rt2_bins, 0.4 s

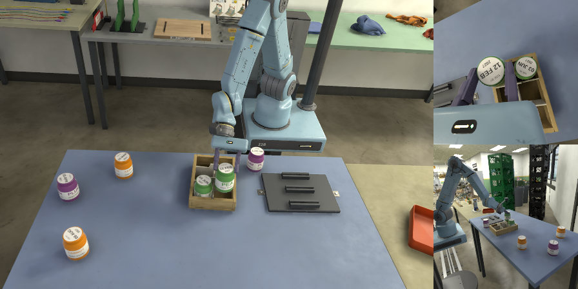R 524 -252 140, 79 -12 -60, -15 -99 0, 47. Camera 1249 -328 803, -78 7 -63, 3 100 7

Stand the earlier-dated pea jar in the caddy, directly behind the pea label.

0 128 128 97 128 128 128 121
